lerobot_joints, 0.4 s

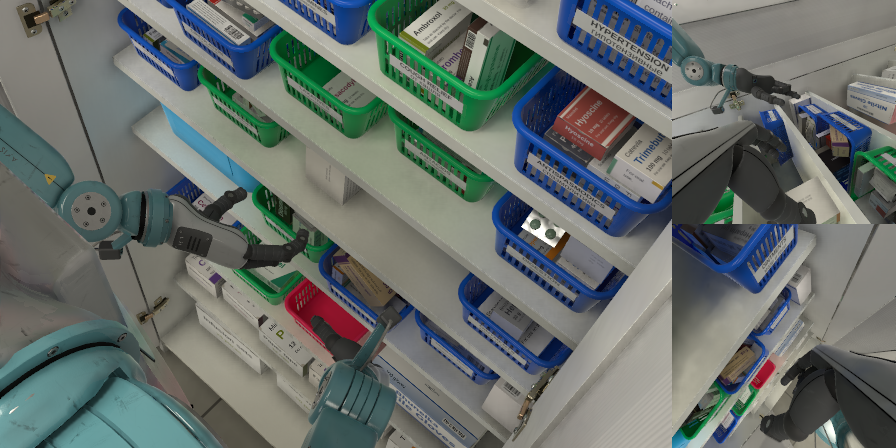R joints -6 14 -25 81 24 -41 109, 347 -101 998, 30 83 -46, 25 -54 -80, 32, tips 15 15 124, 15 79 126, 7 44 74. L joints 28 29 -95 83 -72 -35 47, 384 48 1066, 90 0 -44, 0 100 0, 84, tips 15 3 124, 21 -96 125, 4 -97 126. Torso joints 686. Camera 19 -347 1956, 40 32 -86, 67 -74 4
{"right_j1.pos": -5.9, "right_j2.pos": 13.7, "right_j3.pos": -25.4, "right_j4.pos": 80.9, "right_j5.pos": 24.3, "right_j6.pos": -40.6, "right_j7.pos": 108.7, "right_grip.pos": 33, "right_thumb_x.pos": 15.0, "right_thumb_y.pos": 14.6, "right_thumb_z.pos": 124.3, "right_index_x.pos": 15.5, "right_index_y.pos": 79.3, "right_index_z.pos": 125.7, "right_middle_x.pos": 6.7, "right_middle_y.pos": 43.8, "right_middle_z.pos": 73.8, "left_j1.pos": 28.1, "left_j2.pos": 28.8, "left_j3.pos": -94.9, "left_j4.pos": 82.9, "left_j5.pos": -71.8, "left_j6.pos": -34.7, "left_j7.pos": 46.8, "left_grip.pos": 88, "left_thumb_x.pos": 14.9, "left_thumb_y.pos": 2.9, "left_thumb_z.pos": 124.1, "left_index_x.pos": 21.4, "left_index_y.pos": -95.9, "left_index_z.pos": 125.4, "left_middle_x.pos": 3.6, "left_middle_y.pos": -96.7, "left_middle_z.pos": 125.6, "t1.pos": 685.7}

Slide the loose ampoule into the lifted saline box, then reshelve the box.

{"done": true}
